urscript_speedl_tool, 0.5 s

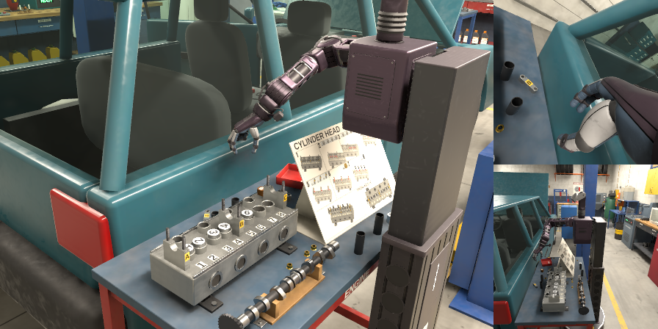R 3 571 1365, -1 100 -1, -100 -1 -8, 42, tips 13 12 104, 20 67 105, 5 67 106, -8 33 56, -18 33 50. Base. Camera 1559, 1 41 91, 100 -2 0

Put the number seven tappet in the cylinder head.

speedl(in_tool([0.079, -0.103, 0.179, 0.03, 0.00, -0.81]), a=5)
rq_move(122)
set_thumb([0.000, 0.000, 0.000])
set_index([0.000, 0.000, 0.000])
set_middle([0.000, 0.000, 0.000])
set_ring([0.000, 0.000, 0.000])
set_little([0.000, 0.000, 0.000])
set_base([0.000, 0.000, 0.000])
